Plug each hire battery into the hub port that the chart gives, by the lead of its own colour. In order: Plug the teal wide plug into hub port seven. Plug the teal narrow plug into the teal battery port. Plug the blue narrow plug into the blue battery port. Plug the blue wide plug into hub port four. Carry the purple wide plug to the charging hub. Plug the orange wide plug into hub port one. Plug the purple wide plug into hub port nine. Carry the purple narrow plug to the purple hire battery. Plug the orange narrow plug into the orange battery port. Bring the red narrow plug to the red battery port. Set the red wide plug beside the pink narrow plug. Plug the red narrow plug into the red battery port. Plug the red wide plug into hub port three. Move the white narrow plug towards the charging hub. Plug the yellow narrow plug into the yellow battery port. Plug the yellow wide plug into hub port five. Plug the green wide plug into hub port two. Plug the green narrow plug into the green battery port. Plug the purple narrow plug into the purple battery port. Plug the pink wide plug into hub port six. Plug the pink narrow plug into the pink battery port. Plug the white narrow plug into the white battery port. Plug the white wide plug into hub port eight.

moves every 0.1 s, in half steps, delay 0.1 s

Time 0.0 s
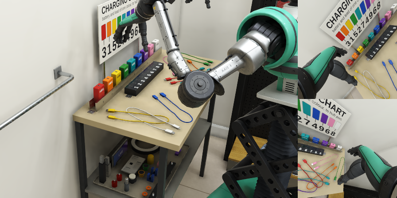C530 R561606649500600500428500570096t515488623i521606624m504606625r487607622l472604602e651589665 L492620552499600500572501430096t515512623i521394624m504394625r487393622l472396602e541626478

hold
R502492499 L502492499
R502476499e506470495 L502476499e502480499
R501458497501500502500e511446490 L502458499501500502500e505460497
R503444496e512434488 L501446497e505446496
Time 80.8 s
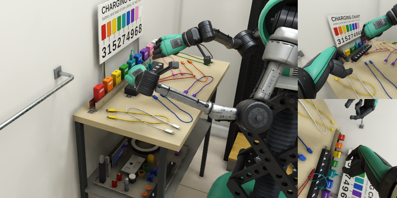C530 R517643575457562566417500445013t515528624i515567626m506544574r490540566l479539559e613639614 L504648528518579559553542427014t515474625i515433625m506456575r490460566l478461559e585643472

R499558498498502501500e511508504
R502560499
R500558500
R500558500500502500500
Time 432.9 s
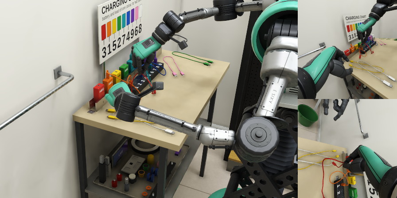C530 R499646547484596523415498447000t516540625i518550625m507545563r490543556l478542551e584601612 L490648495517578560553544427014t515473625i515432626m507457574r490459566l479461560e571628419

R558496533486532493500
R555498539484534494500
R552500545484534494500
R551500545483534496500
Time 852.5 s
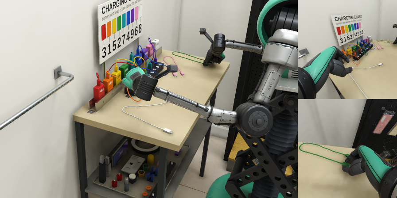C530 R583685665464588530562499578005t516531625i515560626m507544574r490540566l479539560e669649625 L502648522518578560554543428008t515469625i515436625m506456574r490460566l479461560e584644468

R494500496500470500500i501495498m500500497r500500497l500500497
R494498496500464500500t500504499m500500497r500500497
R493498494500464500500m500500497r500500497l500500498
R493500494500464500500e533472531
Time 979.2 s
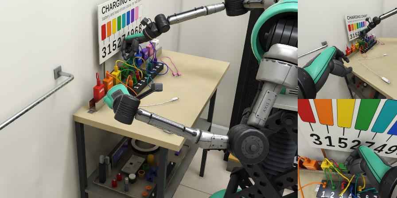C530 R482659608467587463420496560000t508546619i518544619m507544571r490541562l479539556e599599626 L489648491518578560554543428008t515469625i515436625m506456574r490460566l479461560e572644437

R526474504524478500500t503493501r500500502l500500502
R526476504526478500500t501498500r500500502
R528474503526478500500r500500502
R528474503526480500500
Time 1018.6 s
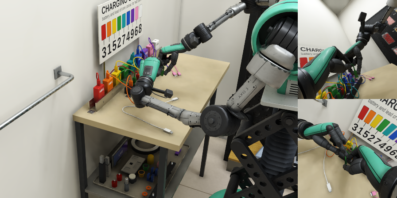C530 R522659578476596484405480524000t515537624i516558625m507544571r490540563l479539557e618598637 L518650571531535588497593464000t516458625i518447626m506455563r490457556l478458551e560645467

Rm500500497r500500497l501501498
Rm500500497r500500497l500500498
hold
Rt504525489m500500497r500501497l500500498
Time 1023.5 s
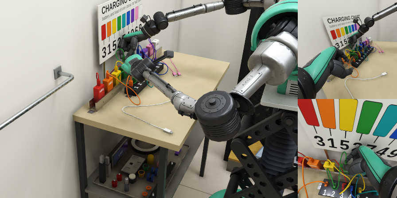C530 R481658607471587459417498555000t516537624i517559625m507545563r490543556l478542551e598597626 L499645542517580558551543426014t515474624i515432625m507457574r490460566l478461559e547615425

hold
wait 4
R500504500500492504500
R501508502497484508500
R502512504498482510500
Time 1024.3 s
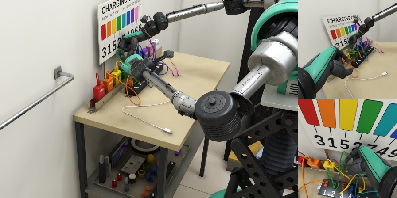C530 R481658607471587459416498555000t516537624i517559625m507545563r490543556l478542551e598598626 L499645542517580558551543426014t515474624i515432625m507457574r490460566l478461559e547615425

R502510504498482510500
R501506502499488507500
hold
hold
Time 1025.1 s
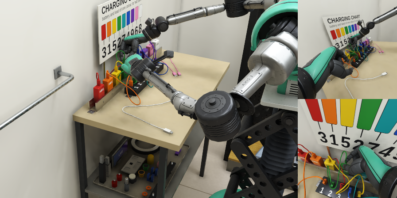C530 R481660607470584454410492543000t516537624i517559625m507545563r490543556l478542551e599600626 L499645542517580558551543426014t515474624i515432625m507457574r490460566l478461559e547615425

R499504498i504472486
Ri504472486
R501506497500498500500
R501508497500496500500
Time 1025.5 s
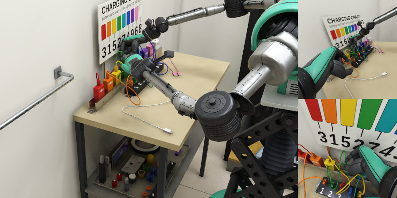C530 R481660607470584454411492544000t517537624i517558625m507545563r490543556l478542551e599601626 L499645542516580558551543426014t515474624i515432625m507457574r490460566l478461559e547615425

R501508502500496500500
R502508504499496498500
R501510502
R501510497
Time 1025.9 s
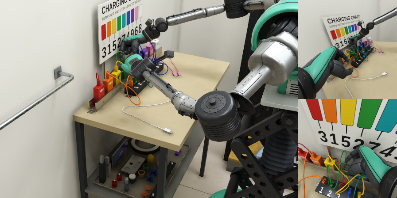C530 R481661607471583453409492541000t518537624i517558625m507545563r490543556l478542551e599601626 L499645542516580558551543426014t515474624i515432625m507457574r490460566l478461559e547615425

hold
hold
hold
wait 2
R502510499502496499500t502529486i505470484
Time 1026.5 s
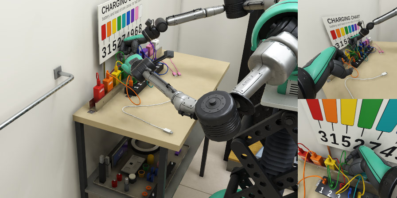C530 R481661607471583453409492541000t518537624i517558625m507545563r490543556l478542551e598602625 L499645542516580558551543426014t515474624i515432625m507457574r490460566l478461559e547615425

R503510501502492499500
R501510502
R502510504499496498500
R503510501499496498500
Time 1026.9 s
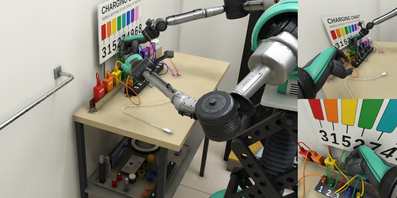C530 R481661607472584453408491538000t518537624i517558625m507545563r490543556l478542551e598602625 L499645542516580558551543426014t515474624i515432625m507457574r490460566l478461559e547615425

hold
R502512499501498497500
R503512501
hold
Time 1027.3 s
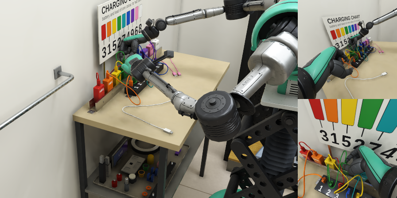C530 R481661607473583452407492537000t518537624i517558625m507545563r490543556l478542551e598603625 L499645542516580558551543426014t515474624i515432625m507457574r490460566l478461559e547615425

hold
hold
hold
hold
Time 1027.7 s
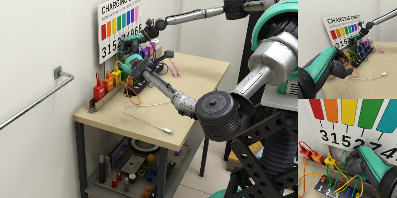C530 R481661608474584452407492536000t518537624i517558625m507545563r490543556l478542551e598603625 L499645542516580558551543426014t515474624i515432625m507457574r490460566l478461559e547615425

R502514499t502535482i507465479
R501516497t502536481i507464478
R503516501
R502518504i508464478
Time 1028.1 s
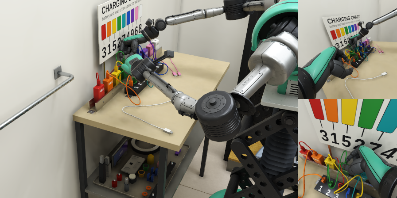C530 R481661607473583452407492536000t518537624i516558625m507545563r490543556l478542551e598603624 L499645542516580558551543426014t515474624i515432625m507457574r490460566l478461559e547615425

R503518501
R503518497
hold
R503518501
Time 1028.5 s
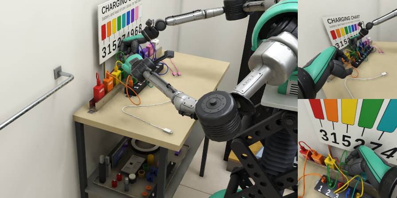C530 R481662607473583452407492537000t518537624i516558625m507545563r490543556l478542551e598604624 L499645542516580558551543426014t515474624i515432625m507457574r490460566l478461559e547615425

hold
hold
hold
Rt500536481
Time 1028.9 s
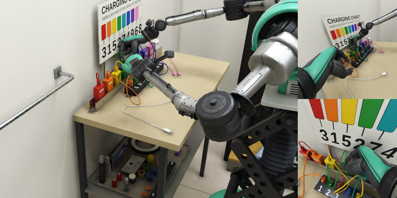C530 R481662607473583452407491536000t519537624i516558625m507545563r490543556l478542551e598604624 L499645542516580558551543426014t515474624i515432625m507457574r490460566l478461559e547615425

hold
hold
R503518501501498497500t500539478i508461475
R501520502501496497500i509461475
R502522504501496497500i509461474
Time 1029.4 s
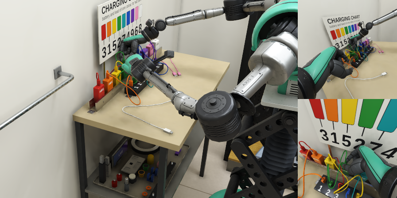C530 R481662607474583452407491536000t519537624i516558625m507545563r490543556l478542551e598604624 L499645541516580558551543426014t515474624i515432625m507457574r490460566l478461559e547615425

R502522505501496497500t500539478
R501524502i509460474
hold
R500524500500498496500
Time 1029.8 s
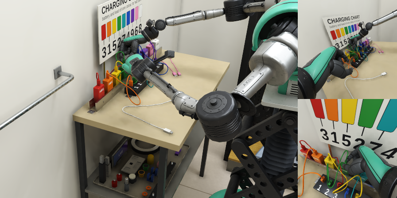C530 R481662608474583452406491534000t519538624i516558625m507545563r490543556l478542551e598605623 L500645541516580558551543426014t515474624i515432625m507457574r490460566l478461559e547615425

hold
R501524502t503540476i509461476
hold
hold
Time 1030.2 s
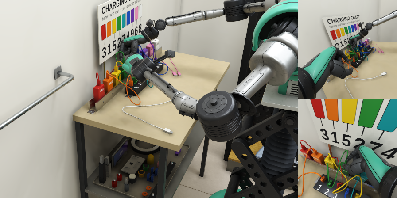C530 R481662608474583451406490534000t520538623i516559625m507545563r490543556l478542551e598605623 L500645541516580558551543426014t515474624i515432625m507457574r490460566l478461559e547615425

Rt501538478i509460475
R501520502t499536479i509458474
hold
Rt498534480
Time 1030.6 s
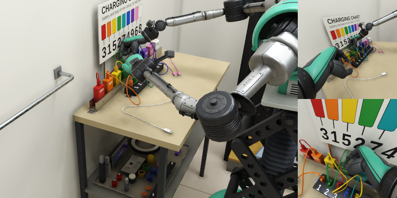C530 R481663608474584452406490534000t521541622i516561625m507545563r490543556l478542551e598605623 L500645541516580558551543426014t515474624i515432625m507457574r490460566l478461559e547615425

hold
Rt498533481i509458475
R501516502
R503512501t497532482i508459476
R503510501
R502508499498498496500t497531483
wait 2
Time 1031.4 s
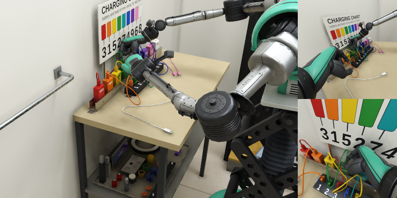C530 R481662608474584451406491534000t521541622i516561625m507545563r490543556l478542551e598605624 L499645542516580558551543426014t515474624i515432625m507457574r490460566l478461559e547615425

hold
hold
Rt497531484i508460477
hold
hold
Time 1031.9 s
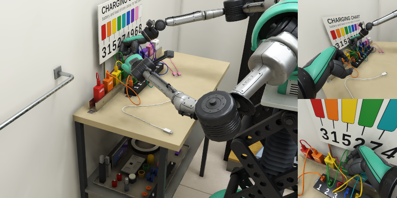C530 R481662608475583451406491534000t521541623i516561625m507545563r490543556l478542551e598605624 L499645542516580558551543426014t515474624i515432625m507457574r490460566l478461559e547615425

R504508500i509459476
hold
R505510498
R505510498
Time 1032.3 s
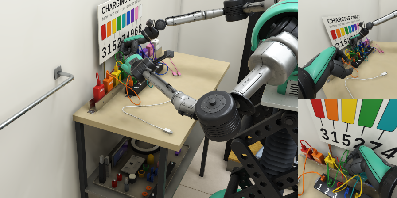C530 R481662608475583451406491533000t520540623i515561625m507545563r490543556l478542551e598605624 L499645542516580558551543426014t515474624i515432625m507457574r490460566l478461559e547615425

hold
hold
hold
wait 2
R504512498t498533481i509457473
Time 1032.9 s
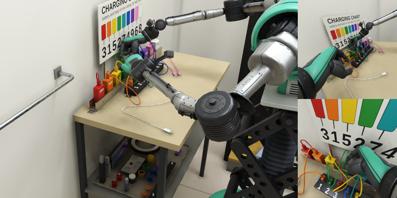C530 R482662608475583451406491533000t519540623i515561625m507545563r490543556l478542551e598605624 L499645542516580558551543426014t515474624i515432625m507457574r490460566l478461559e547615425

R503514497
R504514498
R504514500
R504514498
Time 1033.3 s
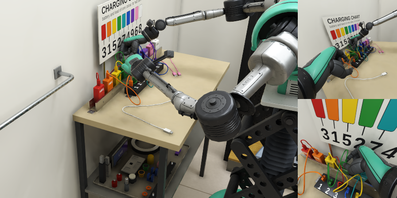C530 R482662608475583451406491533000t519540623i516561625m507545563r490543556l478542551e598605624 L499645542516580558551543426014t515474624i515432625m507457574r490460566l478461559e547615425

R505516496
hold
R504516500
hold
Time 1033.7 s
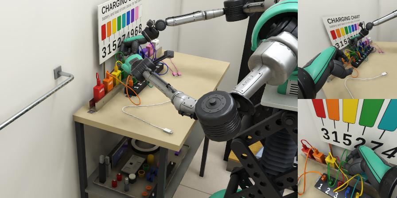C530 R482662607475583451406491533000t518541623i516562625m507545563r490543556l478542551e598605624 L499645542516580558551543426014t515474624i515432625m507457574r490460566l478461559e547615425

Rt503535479i509458476
hold
hold
hold
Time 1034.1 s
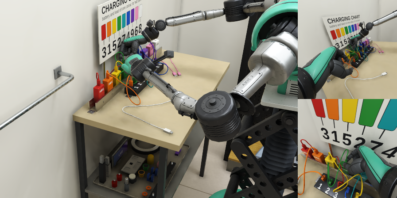C530 R482663608475583451406491533000t519542622i515562626m507545563r490543556l478542551e598605624 L499645542516580558551543426014t515474624i515432625m507457574r490460566l478461559e547615425

hold
hold
R505514496t501534479i509456474
R505516496
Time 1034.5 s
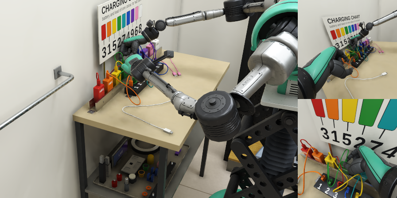C530 R482663608475583451406491533000t520543622i515563626m507545563r490543556l478542551e598605624 L499645542516580558551543426014t515474624i515432625m507457574r490460566l478461559e547615425

R505516498t502535478i510455473
R506516499
R507516497
hold
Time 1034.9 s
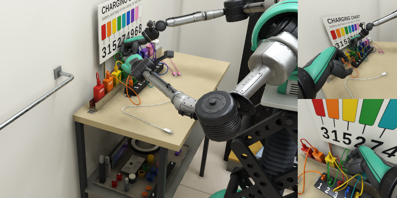C530 R482663607475583451406491533000t521545621i515565626m507545563r490543556l478542551e599605624 L499645542516580558551543426014t515474624i515432625m507457574r490460566l478461559e547615425

R505516498
Rt500531480
hold
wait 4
R505512498t500527483i510454475
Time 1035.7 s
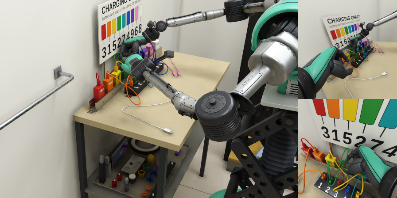C530 R482663607475583451406491533000t521547620i515566626m507545563r490543556l478542551e599606624 L499645542516580558551543426014t515474624i515432625m507457574r490460566l478461559e547615425

R505510498t499526485i509456477
R507508497t499524486i509457479
R509506496t499523487i509458480
Ri508459480
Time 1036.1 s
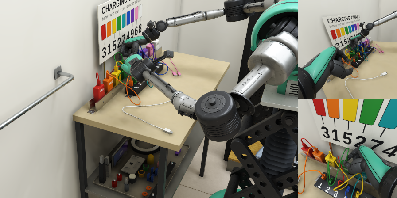C530 R482663607475583451406491533000t521547621i515566626m507545563r490544556l478542551e599605625 L499645542517580558551543426014t515474624i515432625m507457574r490460566l478461559e547615425

Rt499522488i508459481
hold
Rt499522488
Ri508460481
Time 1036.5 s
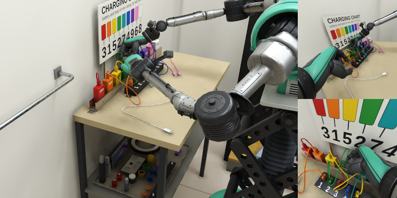C530 R483663607475584451406491533000t520546621i515566626m507545563r490544556l478542551e599605625 L499645542517580558551543426014t515474624i515432625m507457574r490460566l478461559e547615425

Rt499522488
hold
hold
R504504498t499519490i507463484m500500501r500499501
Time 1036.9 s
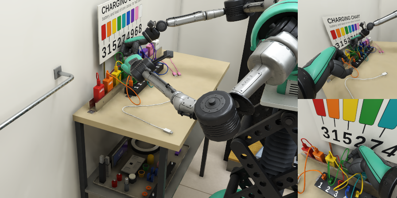C530 R483663607475583451406491533000t520546621i515566626m507545563r490544556l478542551e599605625 L499645542517580558551543426014t515474624i515432625m507457574r490460566l478461559e547615425

R499500498t497505497i504476492m499501503r500498503l501499503
R499500498499500498500t495489502i501493498m499500506r500499505l501497505
R502500499497502499500t495485502i500500499m500499506r500498505l500498504
R500500500496502502500t496486502m500499505
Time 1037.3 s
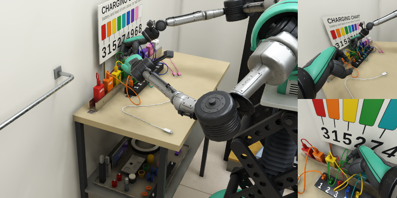C530 R482663607475583451406492533000t518540623i515563626m506545566r490542559l479540554e599605624 L499645542517580558551543426014t515474624i515432625m507457574r490460566l478461559e547615425

R498498501495504502500i500502500r500500502l500500502e500498500
R496496500493506503500t500497501m500500502r500500502l501500503e500498500
R495494502491506504500t500501500m500500502r500500502l501500503
Ri500499500m500500502r500500502l501500503
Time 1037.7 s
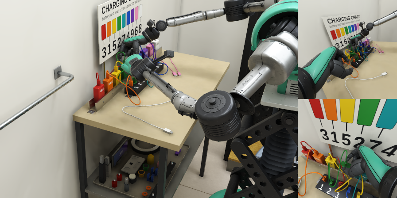C530 R482662607473581448407492536013t515527624i515565625m506544570r490541563l478539557e599605624 L499645542516580558551543426014t515474624i515432625m507457574r490460566l478461559e547615425

Rm500500502r500500502
R500498500m500500502
Rr500499501
Rm500500501
Rm500500501
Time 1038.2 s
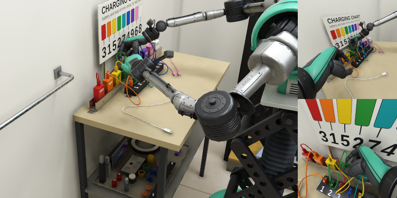C530 R481662607471580447408492538011t515528624i515565625m506544574r490540566l479539560e599606624 L499645542517580558551543426014t515474624i515432625m507457574r490460566l478461559e547615425

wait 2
Rt500505500i500495500
hold
Rt500505500i500495500
Rt500504500i501495500
Rt500504500i501495500
